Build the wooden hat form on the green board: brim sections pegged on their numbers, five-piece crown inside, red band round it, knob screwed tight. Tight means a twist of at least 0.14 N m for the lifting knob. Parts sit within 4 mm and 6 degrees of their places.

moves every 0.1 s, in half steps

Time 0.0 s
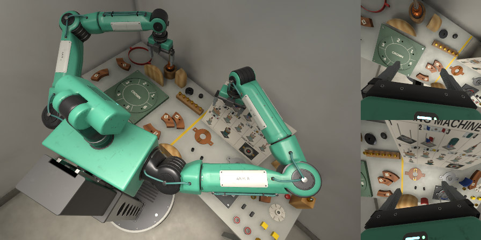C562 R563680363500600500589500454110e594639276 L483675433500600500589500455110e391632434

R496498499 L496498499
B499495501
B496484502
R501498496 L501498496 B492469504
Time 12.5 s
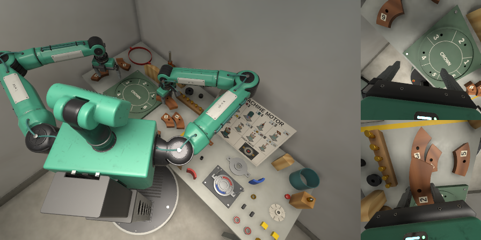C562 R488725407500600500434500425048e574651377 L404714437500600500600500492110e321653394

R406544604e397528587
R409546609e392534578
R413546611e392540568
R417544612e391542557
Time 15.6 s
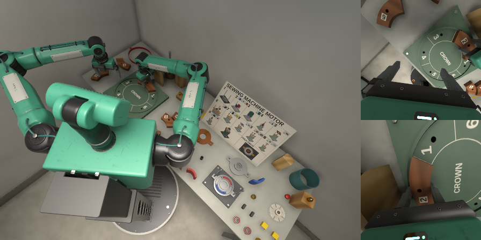C562 R455747452500600500431500428048e530667402 L404714437500600500600500492110e321652394

R502504498
hold
hold
R502498498500500500500
hold
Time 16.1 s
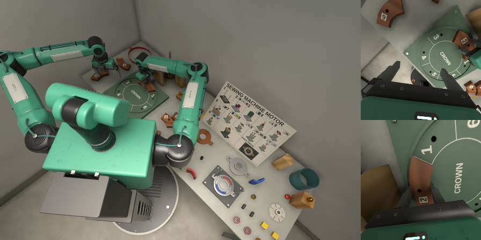C562 R455748452501600501431501428048e530667402 L404714437500600499600500492110e321652394

hold
hold
R500498498500500500512 L501498496500500498460
L500498498500500498460
L500498498500500500460
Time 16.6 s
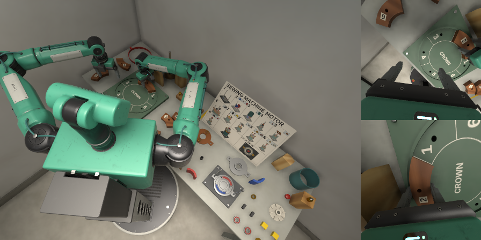C562 R455748452501600501431501428048e530667402 L403714437501600500600499492087e321652394

L502498498500500502477
hold
hold
R503496496 L500498500
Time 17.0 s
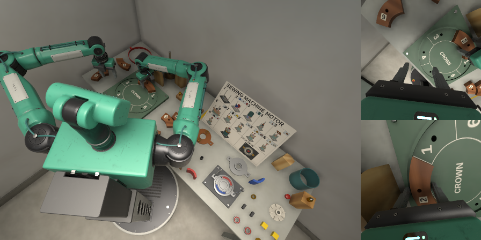C562 R455748452501600501431501428060e530667402 L404714437500600499600500492064e321652394

R503484496 L500506514502494500500
R503464496 L502518537502484500500
R507430497 L503536569500472500500
R515404494 L502550600500462500500
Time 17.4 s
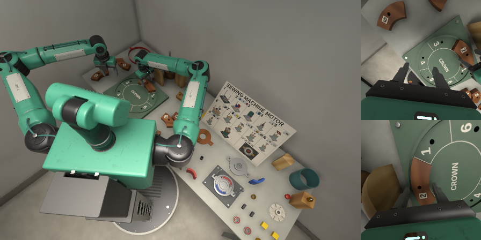C562 R456740452501600501431501428060e531663402 L404718445500600500600500503064e324655397

R539398484 L501558616500454500500e560530542
R569410473 L501560622500452498500e572530546
R599442463 L500562624502452500500e580538545
R616476458498502502500 L502562624502452500500e590544543
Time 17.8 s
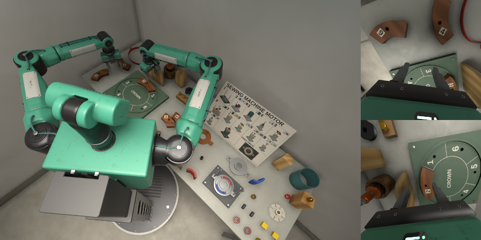C562 R468722447500600501431501428060e546653396 L403731471501600499593500537064e338661406

R623512455 L501560620502454500500e602548543
R619534456500502500500 L500554613502456500500e614550537
R615552456 L501546593502462500500
R612558457500502500500 L500536573504470501500
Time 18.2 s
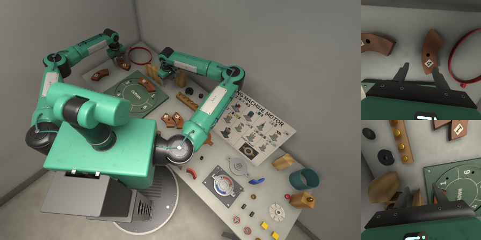C562 R494728438500600501430501428060e568655383 L403743494501600498577500564064e360671413

R595554463498502500500 L501524547504482501500
R571540473 L500512526502490500500
R544526481e522508479
R524514490 L496498501502498500500
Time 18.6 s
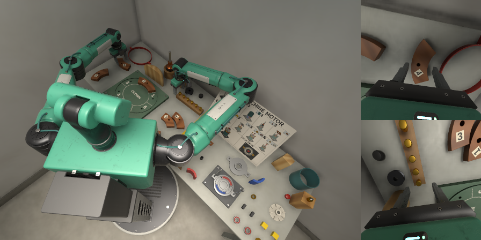C562 R510738432500600500430500429060e579660373 L404747502501600499570500571064e373675415

R509502495 L496498497
hold
hold
hold
hold
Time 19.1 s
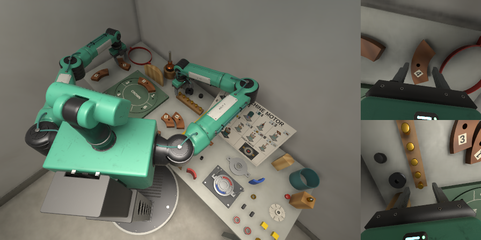C562 R511738432500600500430500429060e580660372 L404747502501600500570500571064e373675415

hold
R496498497
R494498499 L497496493
hold
R498498498
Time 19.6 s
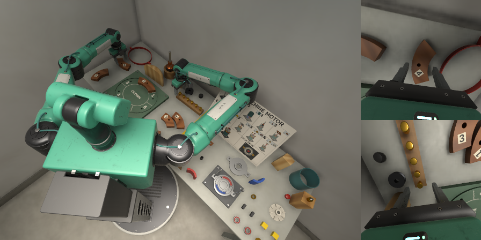C562 R511738432500600500430500429060e579660373 L403747502501600500570500571064e372675415

hold
hold
L497512495
L495526493
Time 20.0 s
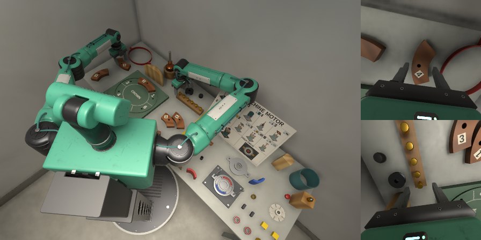C562 R511738432500600500430500429060e579660373 L403749501501600500570500571064e372676415

L497532493
L499528496
L501516496
hold
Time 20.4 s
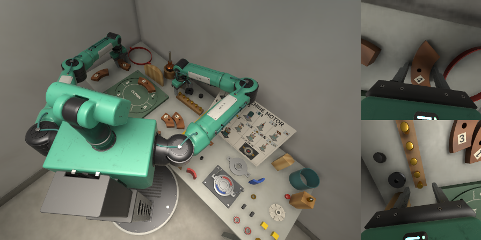C562 R511738432500600500430500429060e579660373 L403754501501600500570500571064e373679414

hold
hold
L499496496500500500460
L499496496500500500460
L499498496500500500460
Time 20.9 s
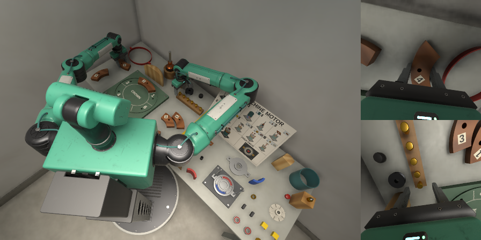C562 R511738432500600500430500429060e579660373 L403754501501600500570500571049e373679414

L499498496500500500490
L499488494500502500490
L500470490500502500490
R498498498 L500454474500508500500
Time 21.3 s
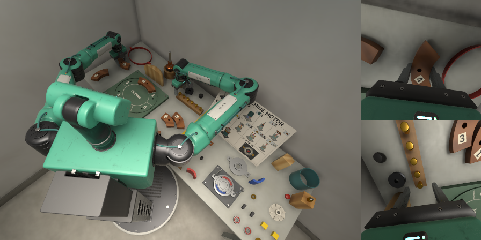C562 R511739432500600500430500429060e579660373 L403750500500600500571500570049e371678414

L502446448500520500500e423460489
L503456419500530500500e406454483
L506476398500538500500
L508490388498542500500
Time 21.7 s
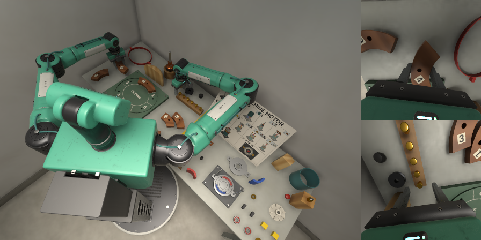C562 R511738432500600500430500429060e579660372 L404743483500600501586500552049e351669411

L509500384498544500500
L511498384498544500500e435490473
L511498384498544500500e446488473
L510498386498544500500e455490477
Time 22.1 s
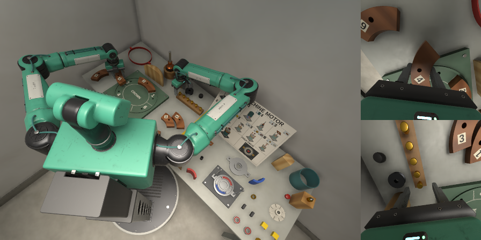C562 R511738432500600500430500429060e579660373 L406743459500600500598500522049e336666405

L510498390498542500500e459496477
L508500402500536500500e467500480
L507506422500530500500e478500486
L505508444498522500500
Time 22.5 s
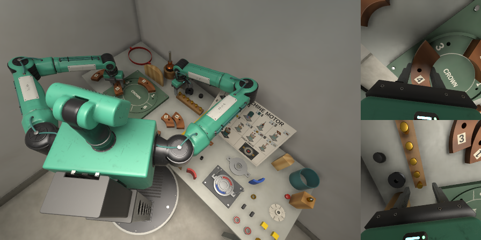C562 R511739432500600500430500429060e579660373 L408744440500600501600500497049e328665400

L503508466498512500500
L501504482500506500500
L499502492500502500500
hold
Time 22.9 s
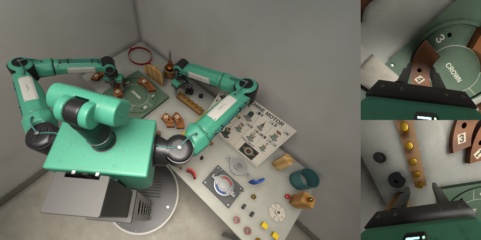C562 R511738432500600500430500429060e579660373 L408745437500600500600500493049e327665399

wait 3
L500498500
hold
L502500500
hold
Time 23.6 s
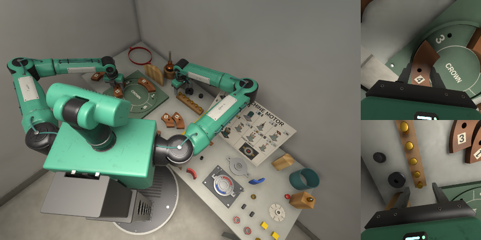C562 R511738432500600500430500429060e579660373 L408745438500600500600500493049e327666399

L500498500
hold
R500498498500500500472
R500500500 L496500497
R502502502 L496502499500502500500
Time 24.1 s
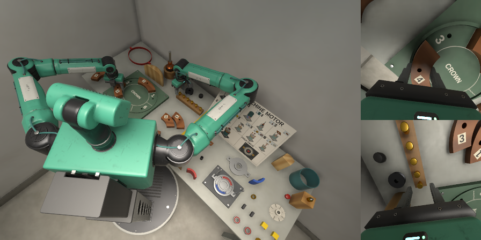C562 R511739432500600500430500429037e579660373 L408745438500600500600500493049e327666399

R502504502 L496504499
R502504500 L498506498
R500506500 L500508498
R500508498 L500510498
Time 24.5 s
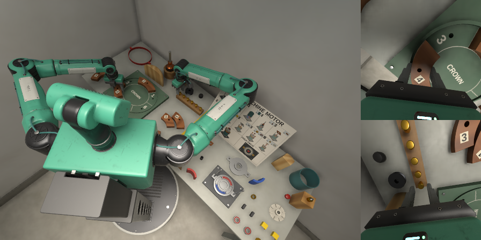C562 R511740432500600500430500429032e579661373 L408747438500600500600500492049e327667399

R500508498 L500508498
R500508498 L498508498
R498510498
R498510498 L498504498502500500500
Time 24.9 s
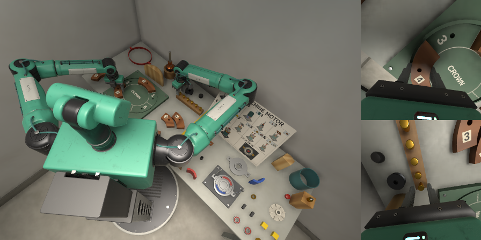C562 R511742432500600500430500429032e579662373 L408749438500600499600500492049e327667400

R498510500
R500508500
hold
hold
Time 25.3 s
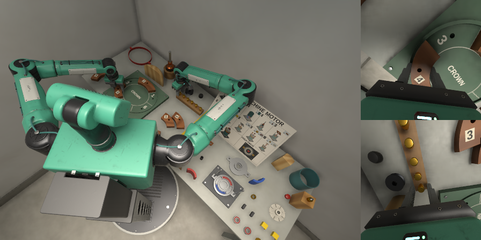C562 R511744432500600500430500429032e579663373 L408749438500600500600500492049e327668400

R498498498
hold
L500498498500500500500
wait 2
L498498498
R500498498500502498467 L498498498500500500515
hold
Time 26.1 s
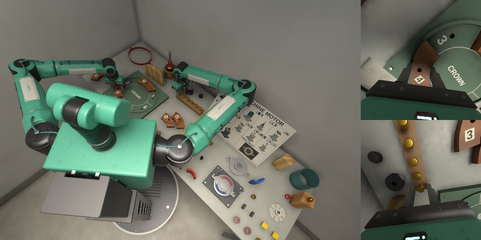C562 R511744432500600500429500429022e579663374 L408749438500600500600500492059e327668399

R500498498500500500500
hold
hold
R498484498 L500486498
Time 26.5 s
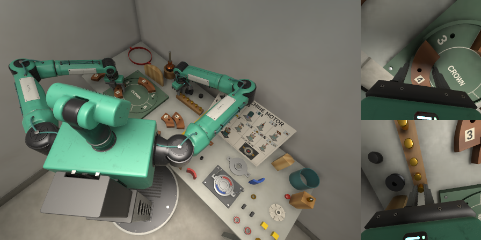C562 R511744432500600500429500429016e579663374 L408749438500600500600500492064e327667399

R498464498 L500470498
R496442499 L496462499502502500500
R490430498 L491464505502504500500
R464444500 L474476520500512500500
